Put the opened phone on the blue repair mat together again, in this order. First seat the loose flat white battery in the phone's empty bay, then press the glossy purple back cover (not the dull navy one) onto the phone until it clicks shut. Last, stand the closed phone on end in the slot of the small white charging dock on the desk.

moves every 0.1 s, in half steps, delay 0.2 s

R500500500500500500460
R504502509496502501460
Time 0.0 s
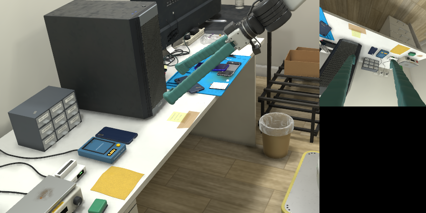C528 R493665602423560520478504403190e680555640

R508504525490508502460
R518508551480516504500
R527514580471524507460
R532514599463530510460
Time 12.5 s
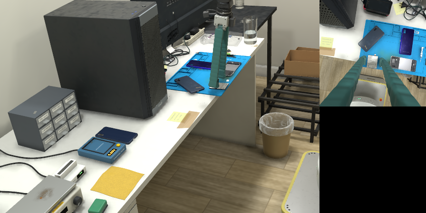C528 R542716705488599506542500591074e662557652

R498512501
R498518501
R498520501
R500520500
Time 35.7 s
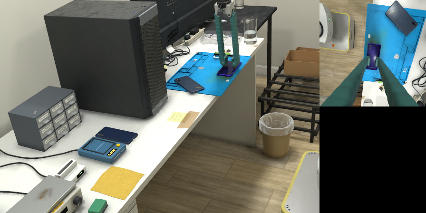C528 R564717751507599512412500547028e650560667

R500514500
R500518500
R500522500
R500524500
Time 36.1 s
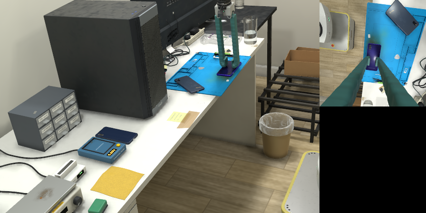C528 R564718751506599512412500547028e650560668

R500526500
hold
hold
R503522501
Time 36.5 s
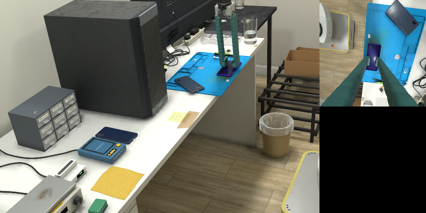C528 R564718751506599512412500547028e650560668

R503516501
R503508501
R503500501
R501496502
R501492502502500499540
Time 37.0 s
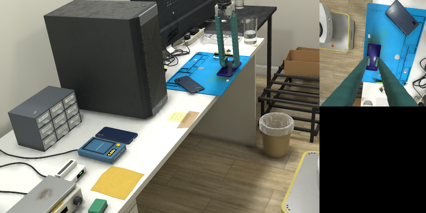C528 R564718751506599512412500547028e650561668

R500494500502500499540
R500496500500500500540
R500500500500500500540
R500500500500500500540
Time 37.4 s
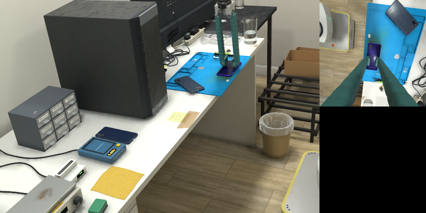C528 R564717751507599512412500547033e651560667

R500500500500500500540
R500500500500500500537
hold
hold
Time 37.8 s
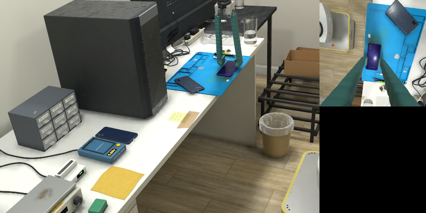C528 R564717751507599512412500547068e651560667

hold
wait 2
R500502500
R500506500
R500512500
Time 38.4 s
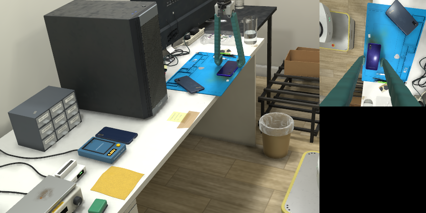C528 R564717751507599512412500547087e651560667

R500518500
R500520500
R502516499
R502510499
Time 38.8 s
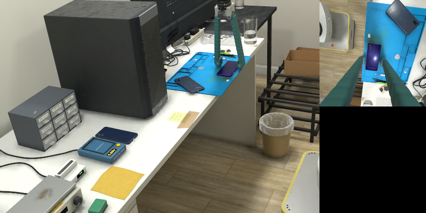C528 R564720751507599512412500547087e649561668

R500510500501500502478
hold
hold
R502508499
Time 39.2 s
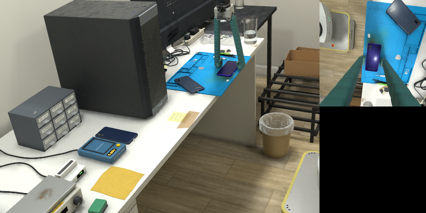C528 R564720751507599512412501547087e649561669

hold
hold
hold
hold
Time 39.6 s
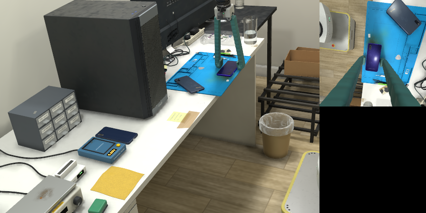C528 R564720751508599511412502547075e649561669

hold
hold
R497510503503502503490
R497506503
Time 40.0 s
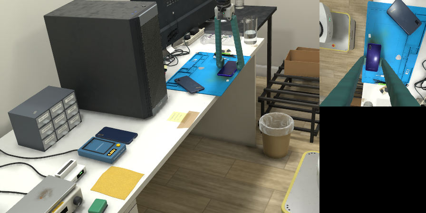C528 R564720751508599511412501547072e649561669

R497500503
R496490501
R498482501
R502480499
R502484499
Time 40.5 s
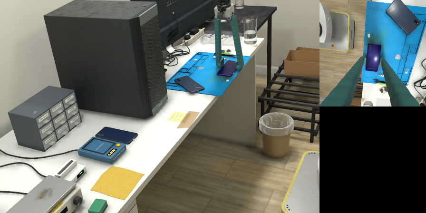C528 R564719751507599513412500548072e650560667

hold
hold
hold
hold
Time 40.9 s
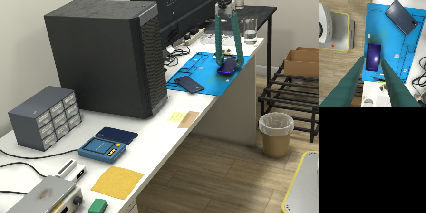C528 R564716751506599513412500548072e651560667

R497488497501500502500
R495474491500502506500
R489456476501508513500
R480446459498512518500
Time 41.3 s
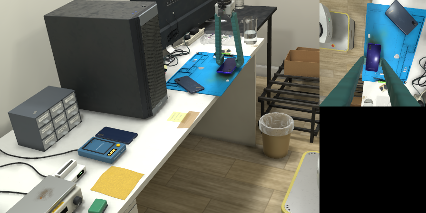C528 R563715751506599513412499548072e653560665

R469436437495518521500
R460432419490522525500
R454432404486524529500
R451440395482526531500
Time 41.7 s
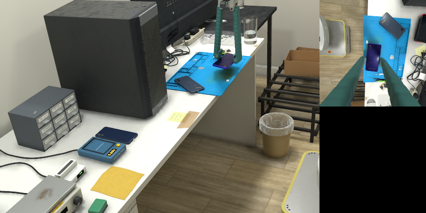C528 R558703740494599512419488557072e666557655

R447448390479526529500
R444454389477526530500
R443460387475524529500
R443466385472522528500
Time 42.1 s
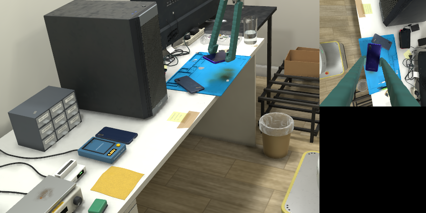C528 R547690718475597505436479574072e680555644

R440472384471522526500
R440478384471520524500
R439482382470516522500
R437486383470514522500
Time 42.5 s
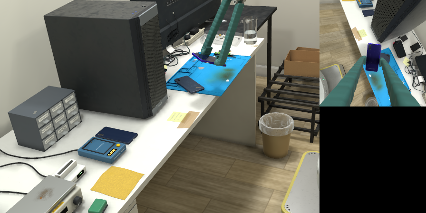C528 R535684693457590495454483587072e691556638

R436490383474512521500
R434492386476510520500
R432494387479508517500
R431496387481504516500
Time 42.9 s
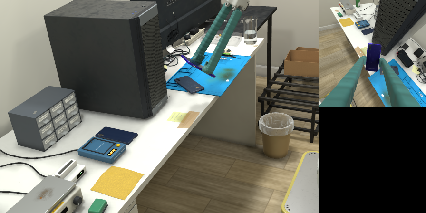C528 R521681668443581486466493594072e695556638

R427498389484502515500
R424500392486502514500
R419500396490500513500
R414502400492500514500
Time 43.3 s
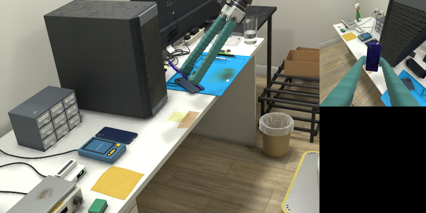C528 R505680644434573481472499596072e691556641

R409504404492502514500
R403504411494504513500
R397504418496504512500
R394506421496504512500
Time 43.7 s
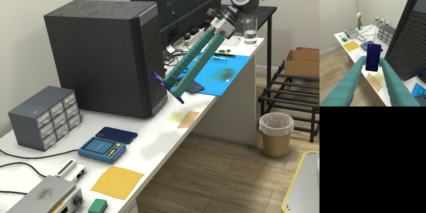C528 R487681623428567481475501597072e677556642

R389504425497506514500
R389504429499508513500
R390502431501510514500
R392496432500512517500
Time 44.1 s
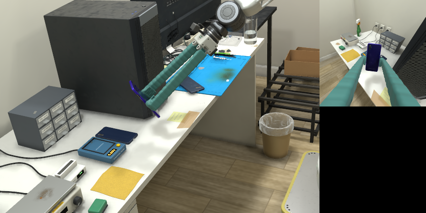C528 R463684607422560484480500598072e655558638

R389490429501512519500
R387490424500512522500
R386496422500516523500
R390494420500520528500
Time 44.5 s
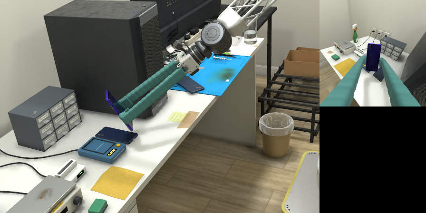C528 R440685594415552493490497599072e633563628

R399496423500522528500
R411498425500522528500
R423500429501524525500
R434502435500526523500
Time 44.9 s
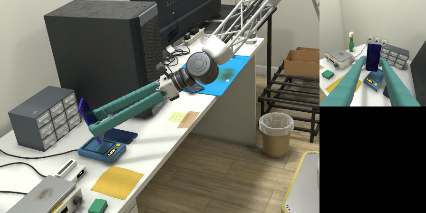C528 R418684578407537507506497600072e611574609

R445506440502526523500
R449510445504526522500
R453516452504524520500
R461522459503522518500
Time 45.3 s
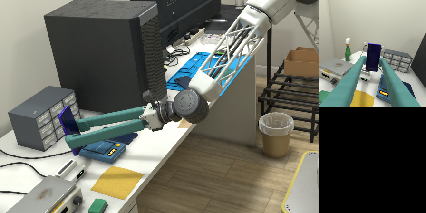C528 R405685564406523526526498596072e593591587

R473522474503516514500
R482522488503510507500
R490514497501504504500
R494510502
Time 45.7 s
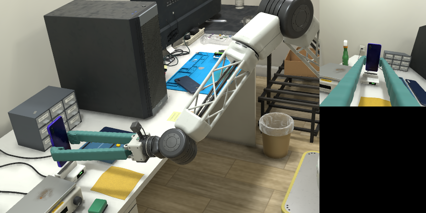C528 R397690556410514541542500591072e581606572

hold
hold
hold
hold
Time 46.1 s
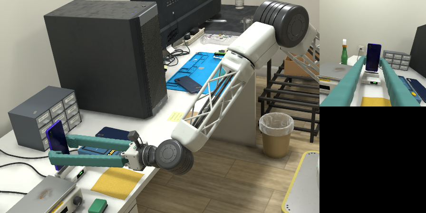C528 R396692556410512542542500591072e580607572

hold
hold
R501502502
R501506504
R501508504
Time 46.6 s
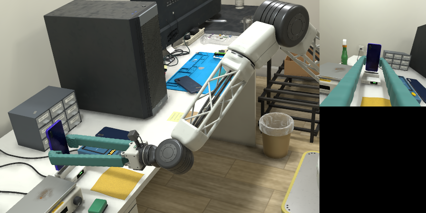C528 R396692556410513542542500591072e580607572

R503508503
R503508503
R501508502
R501510502
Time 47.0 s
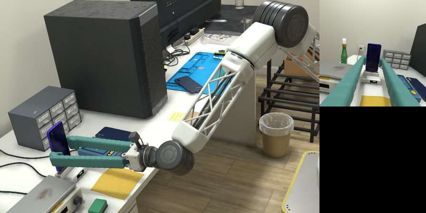C528 R396694557410512542542500591072e579608572

R500510500
R500510500
R501510502
R501510502
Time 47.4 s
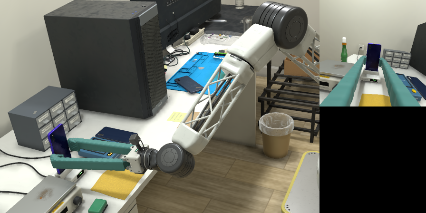C528 R396697557410513542542500591072e578609571

R500510500
R500508500
R500506500
R501504502
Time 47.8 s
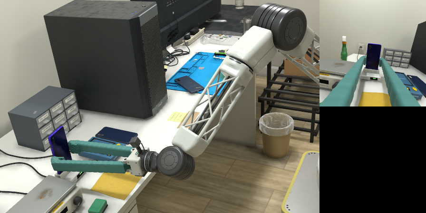C528 R396699557410513542542500591072e578610571

R501504502
R501504502
R500504500
R500506500
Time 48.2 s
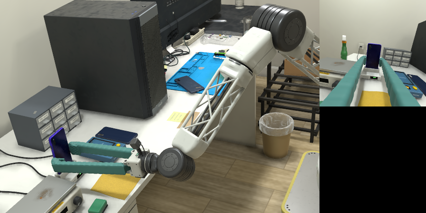C528 R396700557410512542542500591072e577610571

R500498500500500500500
hold
hold
hold
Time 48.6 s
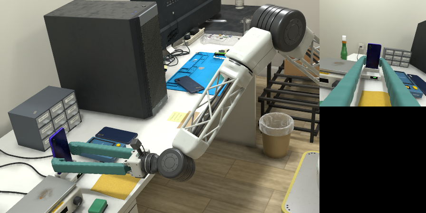C528 R396700557410512542542500591072e577610571

hold
hold
R500500500500500500524
hold
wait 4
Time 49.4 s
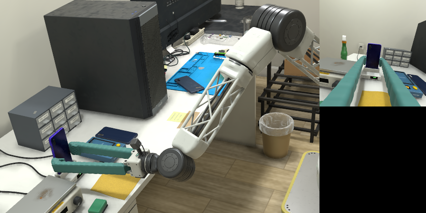C528 R396700557410512542542500591075e577610571

hold
hold
R504498499500500500514
R511498496
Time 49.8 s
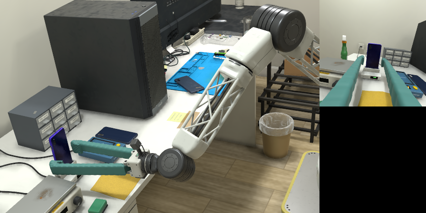C528 R396700557410512542542500591096e577610570

R522498491
R535498486
R548492479
R556484474
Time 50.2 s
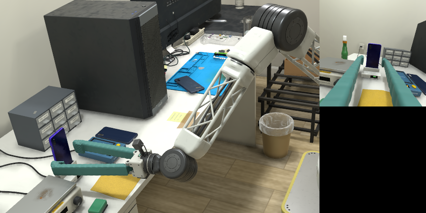C528 R400700555410512542542500591109e580609570

R562476472
R562470472
R551472476
R537478484
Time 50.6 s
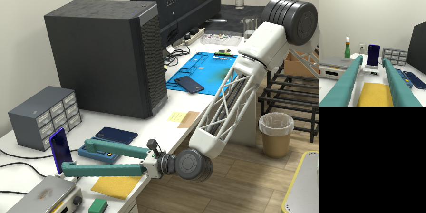C528 R412696550410512541542500591110e589603568

R521490492
R509494496
hold
hold
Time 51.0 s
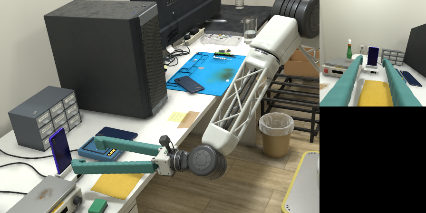C528 R419693547410512542542500591110e593600567

hold
hold
hold
hold
